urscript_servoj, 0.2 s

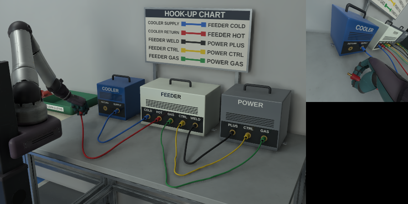R joints -50 52 -21 101 118 -27 -31, 561 193 884, 23 12 -96, 65 -76 6, 14, tips 15 33 124, 24 61 125, 6 62 125, -10 43 56, -22 42 51. Torso joints 735. Base. Camera -820 -1113 1547, 81 49 -31, 51 -86 -2
servoj([-0.8733, 0.9026, -0.3716, 1.7615, 2.0604, -0.4644, -0.5493])
rq_move(219)
set_thumb([0.015, 0.033, 0.124])
set_index([0.024, 0.061, 0.125])
set_middle([0.006, 0.062, 0.125])
set_ring([-0.010, 0.043, 0.056])
set_little([-0.022, 0.042, 0.051])
set_torso([0.735])
set_base([0.000, 0.000, 0.0000])

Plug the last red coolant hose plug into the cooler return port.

servoj([-0.7309, 0.9214, -0.2403, 1.6093, 2.3176, -0.7298, -0.6793])
rq_move(255)
set_thumb([0.017, 0.049, 0.119])
set_index([0.022, 0.054, 0.122])
set_middle([0.006, 0.053, 0.122])
set_little([-0.021, 0.042, 0.051])
set_base([0.000, 0.000, 0.0002])
